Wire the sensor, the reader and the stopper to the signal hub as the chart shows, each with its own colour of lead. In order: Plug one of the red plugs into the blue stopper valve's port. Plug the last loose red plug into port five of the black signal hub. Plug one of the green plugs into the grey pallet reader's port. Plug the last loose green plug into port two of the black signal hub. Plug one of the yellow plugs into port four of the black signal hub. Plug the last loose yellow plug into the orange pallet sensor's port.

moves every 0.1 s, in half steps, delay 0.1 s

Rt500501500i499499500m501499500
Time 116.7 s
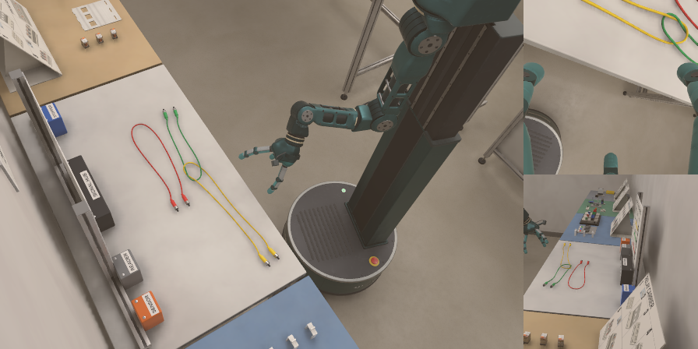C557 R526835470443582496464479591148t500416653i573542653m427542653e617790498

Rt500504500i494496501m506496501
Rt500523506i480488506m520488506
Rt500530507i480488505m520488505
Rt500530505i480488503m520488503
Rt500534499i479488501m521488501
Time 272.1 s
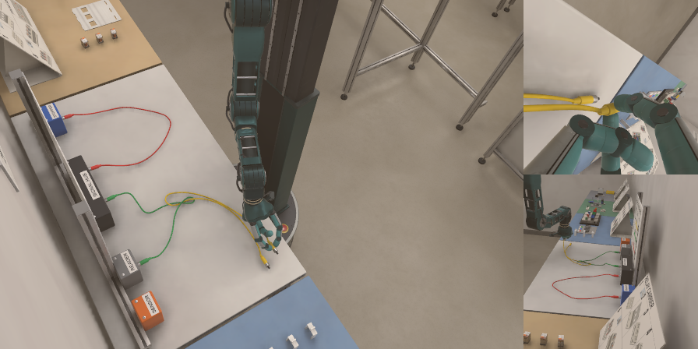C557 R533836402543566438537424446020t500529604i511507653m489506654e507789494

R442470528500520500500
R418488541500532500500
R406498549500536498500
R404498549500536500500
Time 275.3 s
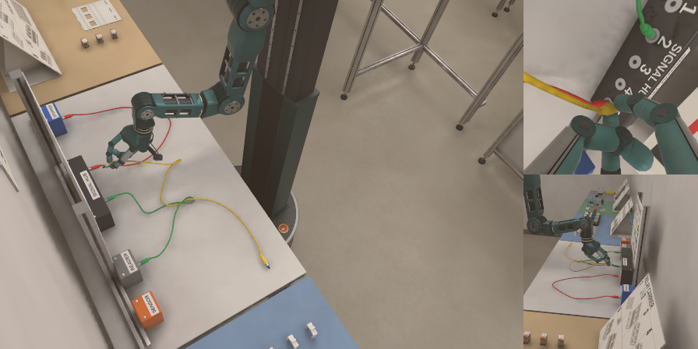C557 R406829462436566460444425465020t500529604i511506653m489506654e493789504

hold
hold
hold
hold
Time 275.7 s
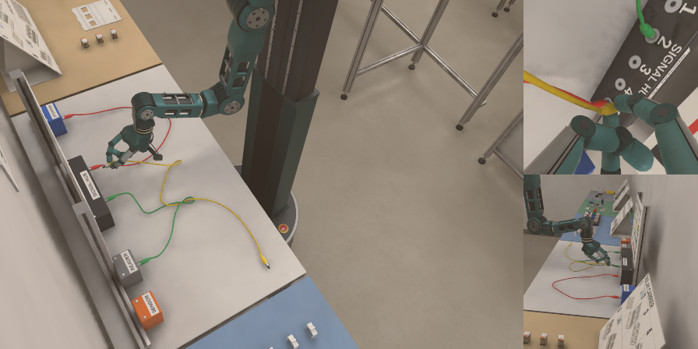C557 R407829462436566460444425465020t500529604i511506653m489506654e493789504

hold
hold
hold
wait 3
R493522495
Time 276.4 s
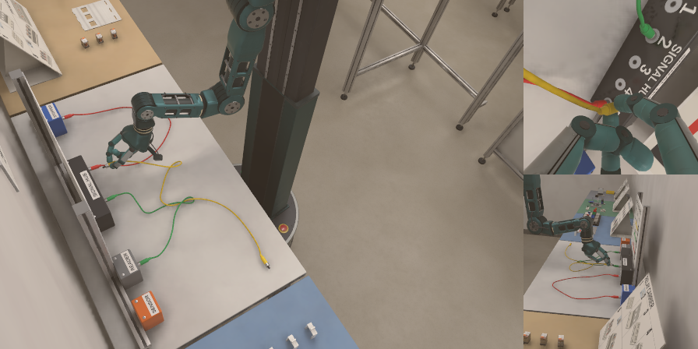C557 R407829462436566460444425465020t500529604i511506653m489506654e493789504

R486544489500498500500
R479550486
R477542486502498498500
R477526486
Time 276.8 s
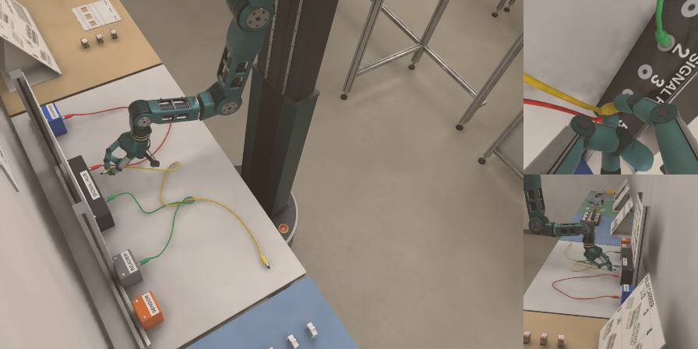C557 R403837460437566460444425464020t500529604i511506653m489506654e491789503

R479510486500500500500
R486500491
hold
hold
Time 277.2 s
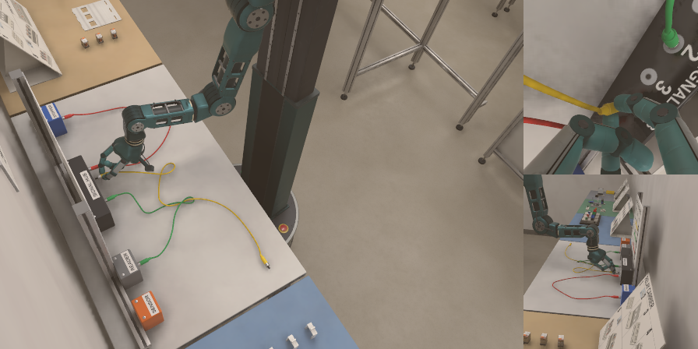C557 R399840458437567460444425464020t500529604i511506653m489506654e487788500

R502500500
hold
R500500500
R496500499
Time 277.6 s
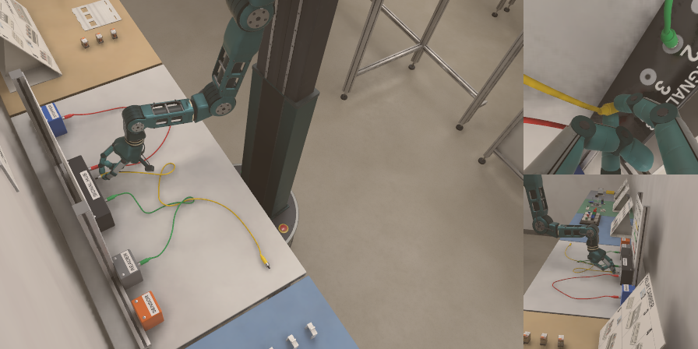C557 R400840458437567460444425464020t500529604i511506653m489506654e487788500

R489500494
R484500491
R488500492
hold
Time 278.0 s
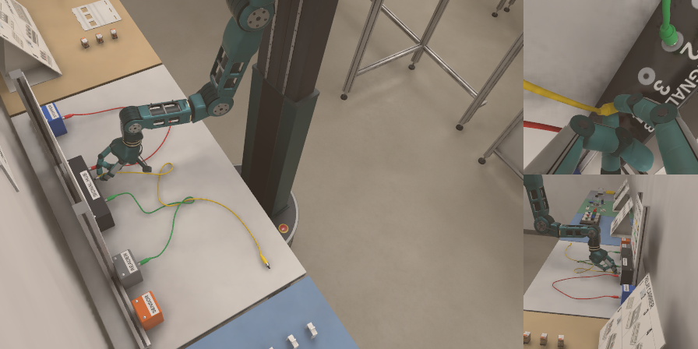C557 R398840456437567460444426464019t500529604i511506653m489506653e484787499

R498498498
hold
hold
Rt500499498i506504500m494504500
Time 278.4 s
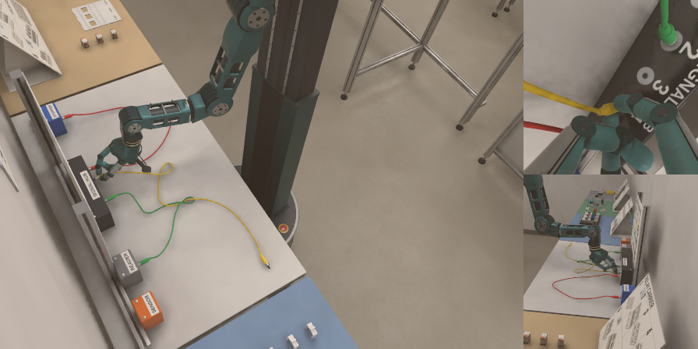C557 R398839456437567460444425464019t500529604i511506653m489506653e484787499

Ri506503500m494503500
hold
Ri505503500m495503500
Rt500500501i502501500m498501500
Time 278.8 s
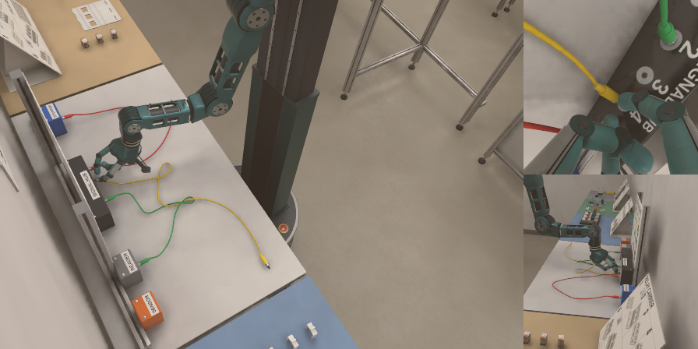C557 R397839456437567460444425464027t500528602i516509653m484509653e484787499

Rt500501501
Rt500501502
Rt500501502m500500499
Rt500501502
Rt500500502
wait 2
R509514496502512498500
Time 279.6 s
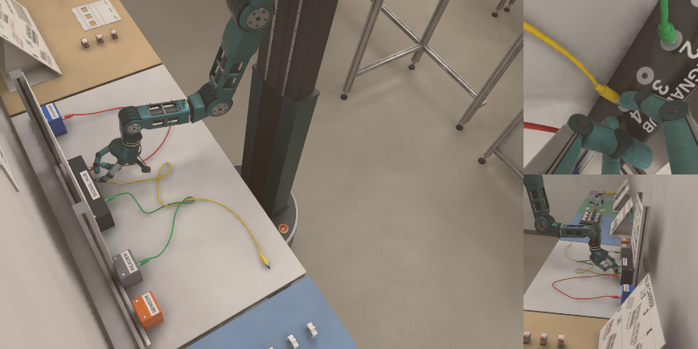C557 R397840456437567460444425464030t500529606i518510653m483510652e484787499

R519528492501524496500
R525534491503532495500
R521530492503530495500
R513520495502518498500
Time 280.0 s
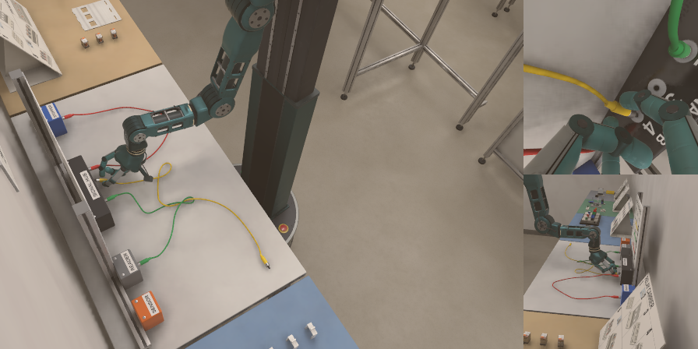C557 R401845455433569472437428473030t500529606i518510653m483510652e486788498

hold
hold
hold
hold
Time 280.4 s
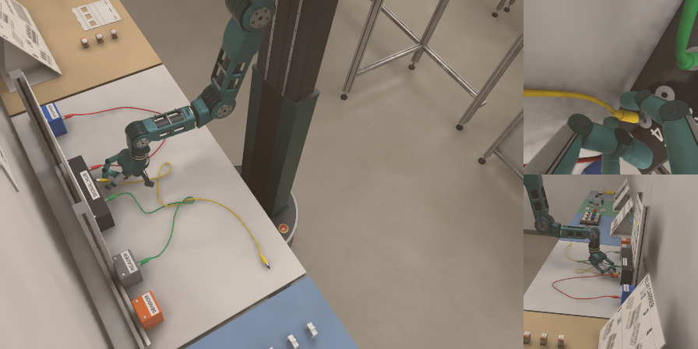C557 R402847455432569476435428476030t500529607i518510653m483510652e486788498

hold
R500500498
hold
hold
hold
